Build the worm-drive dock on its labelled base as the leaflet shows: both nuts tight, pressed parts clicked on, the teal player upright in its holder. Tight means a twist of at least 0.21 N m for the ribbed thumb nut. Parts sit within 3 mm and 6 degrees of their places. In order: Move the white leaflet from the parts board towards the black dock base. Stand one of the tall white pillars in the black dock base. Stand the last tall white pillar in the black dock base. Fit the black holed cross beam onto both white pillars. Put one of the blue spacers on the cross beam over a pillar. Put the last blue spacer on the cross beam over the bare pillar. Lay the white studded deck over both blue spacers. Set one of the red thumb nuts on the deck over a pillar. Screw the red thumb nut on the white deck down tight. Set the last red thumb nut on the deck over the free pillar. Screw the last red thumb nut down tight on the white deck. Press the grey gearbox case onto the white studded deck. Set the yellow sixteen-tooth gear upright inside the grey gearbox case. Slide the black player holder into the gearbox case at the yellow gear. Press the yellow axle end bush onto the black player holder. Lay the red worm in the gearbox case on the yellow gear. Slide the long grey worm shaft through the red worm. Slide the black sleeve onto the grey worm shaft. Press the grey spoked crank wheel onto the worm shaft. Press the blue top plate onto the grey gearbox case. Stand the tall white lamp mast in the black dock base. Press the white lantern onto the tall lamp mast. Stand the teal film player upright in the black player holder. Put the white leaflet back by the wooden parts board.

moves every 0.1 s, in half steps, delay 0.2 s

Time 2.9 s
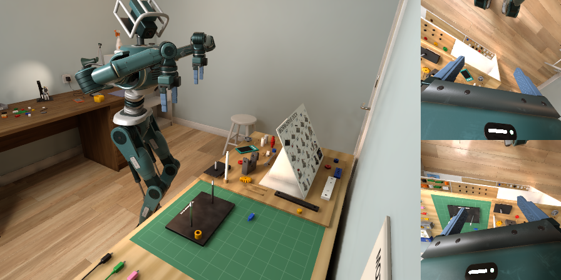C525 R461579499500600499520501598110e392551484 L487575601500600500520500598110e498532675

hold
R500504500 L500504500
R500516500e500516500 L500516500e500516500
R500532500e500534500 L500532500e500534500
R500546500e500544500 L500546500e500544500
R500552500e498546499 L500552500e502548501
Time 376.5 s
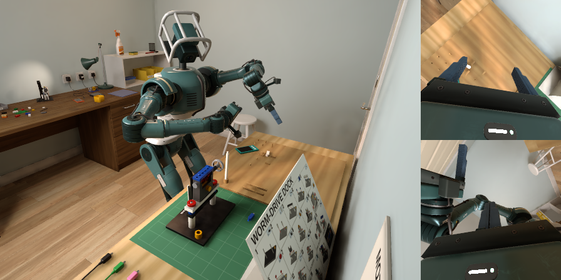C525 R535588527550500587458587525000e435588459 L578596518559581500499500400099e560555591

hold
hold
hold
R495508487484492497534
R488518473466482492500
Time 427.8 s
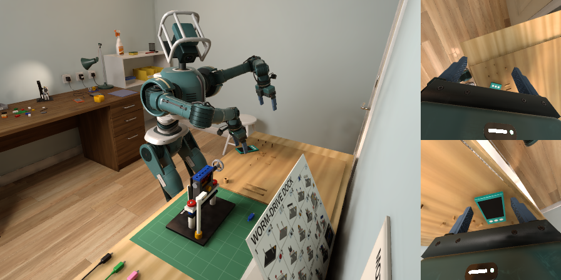C525 R546652552532594514460500592084e494582481 L584605590530594516547500412099e571558656

hold
R500504500500500500460
R500504500500500500460
R500504500500500500460
R500504500500500500460
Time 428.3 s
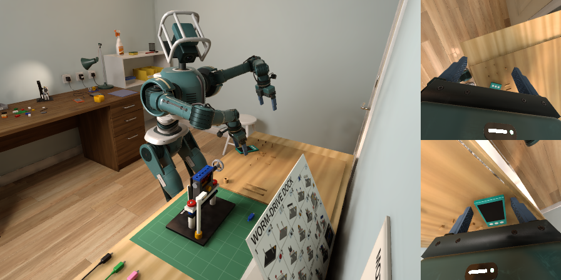C525 R546654552532594514460500592083e494583481 L584605590530594516547500412099e571558656

R501504498500500500460
R501504498500500500490
R501504498500500500490
R501504498500500500490
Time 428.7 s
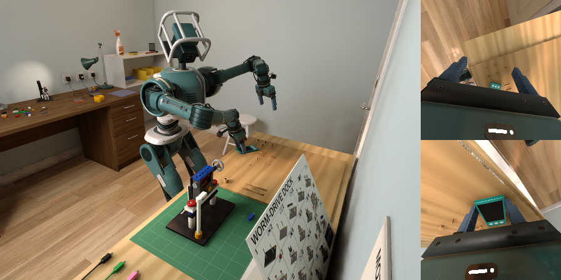C525 R546654553532594514460500592059e494583481 L584605590530594516547500412099e571558656

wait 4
R501488498
R501472498
R500464500
R500468500
R502480501
R500492500
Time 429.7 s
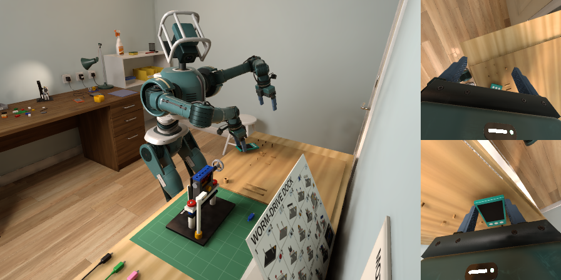C525 R546649552532594514460500592059e493579480 L584605590530594516547500412099e571558656

R500498500
hold
B499500499
B492502492
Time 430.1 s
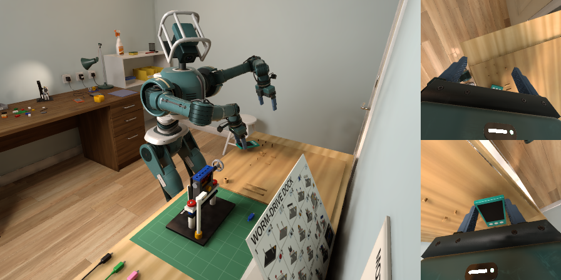C525 R546647552532594514460500592059e493579480 L584605590530594516547500412099e571558656

B478505479
B464509464
B453512454
B447514449
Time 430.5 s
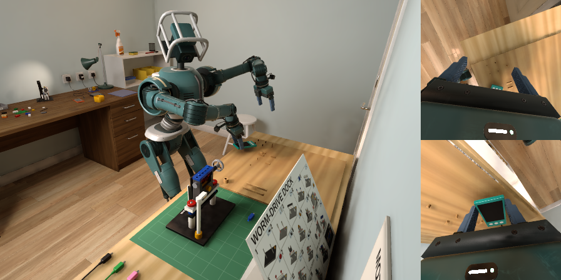C525 R538647553533594512466500594059e480579485 L578606589531594514542500409099e569558655

B447515448
B453513453
B462510462
B475506475
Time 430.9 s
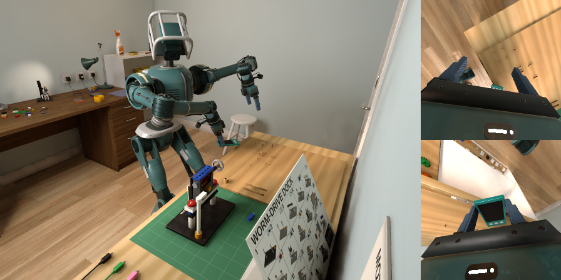C525 R517647559534594507479500598059e455579496 L562605589533594510529500404099e563558655

B490503490
hold
hold
hold
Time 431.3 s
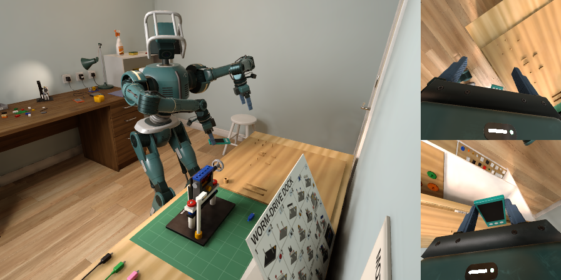C525 R509647563535594505485500599059e439579506 L555605589533594507522500403099e560558656

hold
hold
hold
R500490480503520497500
R498482458508540492500
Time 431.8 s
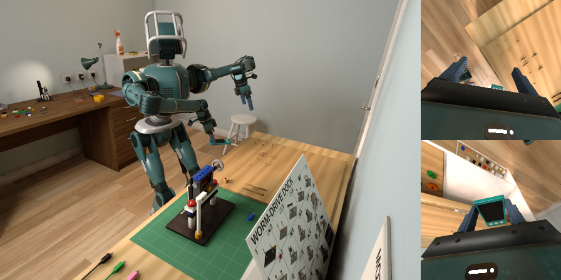C525 R509647562535594505485500599059e439579506 L556605589533594508523500403099e560558656

R499474441514556488500
R498470432516568487500
R498468428518572484500
R498468428519570482500
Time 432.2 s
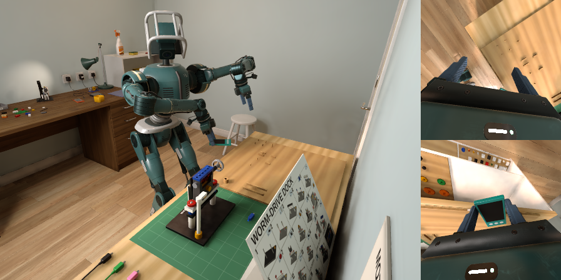C525 R509644554540592501512494599059e433579503 L556605589533594508523500403099e560558656

R498468428522568479500
R496468427525568478500
R496466427525566476500
R497466429526566474500
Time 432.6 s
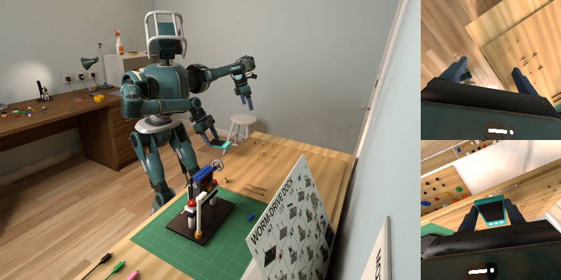C525 R509636538550586490559475577059e421581499 L556605589533594508523500403099e560558656

R497466429529564473500
R496468429530562471500
R496466429531560468500
R495466430532558466500e452510499
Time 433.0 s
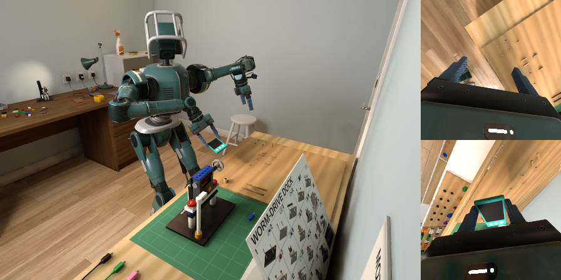C525 R508629522558579480580449533059e409584497 L556605589533594508523500403099e560558656

R495466430535556465500
R495466430537556464500
R493466430538554462500
R495464430539550460500
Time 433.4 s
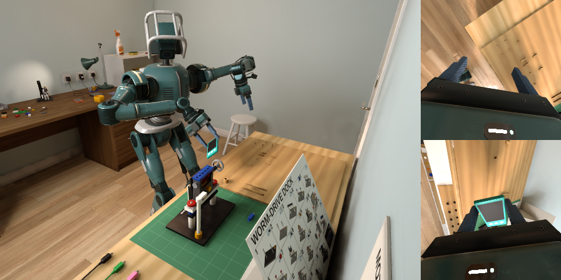C525 R507621506566569471567428483059e399587497 L556605589533594508523500403099e560558656

R492464431539548458500
R491466433540546456500
R491466433543544455500
R491464433545540456500
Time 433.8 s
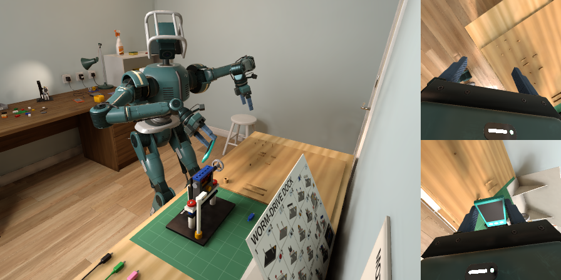C525 R505614491573558464529426440059e391591498 L556605589533594508523500403099e560558656

R490464431546538454500e478508506
R489466433546536452500
R491464435546534452500
R491466435544530452500
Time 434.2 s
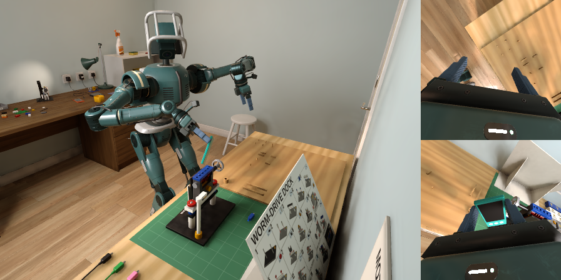C525 R503605474579543457478454414059e384595500 L556606589533594508523500403099e560558656

R492472447537524459500
R493478460529518469500
R498486480516510483500
hold
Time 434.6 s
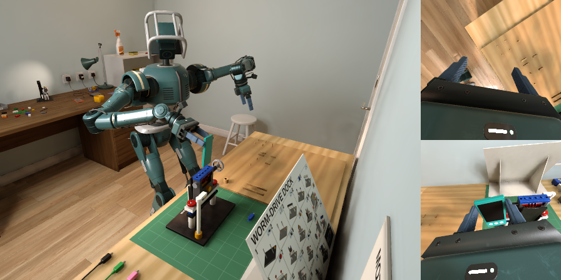C525 R501599462582532452453490412059e383598501 L555605589533594508523500403099e560558656

hold
hold
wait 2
R502500501
hold
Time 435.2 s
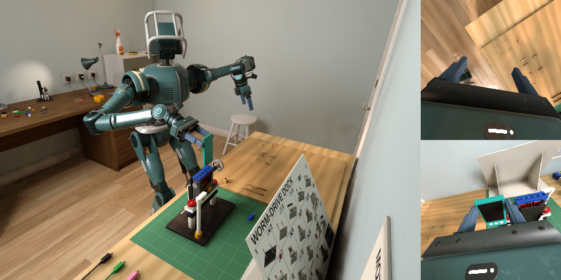C525 R500597459582529451449500414059e383599501 L556605589533594508523500403099e560558656

hold
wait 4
R481498514497500501500
R460496527
R434496537495500502500e429478520
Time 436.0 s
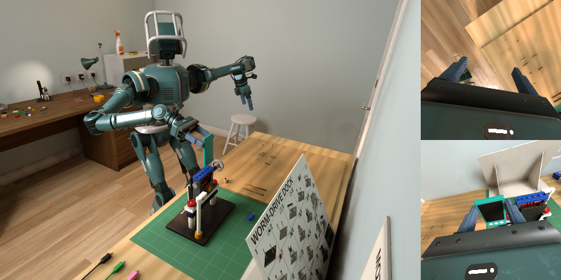C525 R499597460582529451449499414059e382599501 L556606589533594508523500403099e560558656

R421496534490502504500e415468527
R444496483490502504500
R479496422491500505500
R502498388492500503500
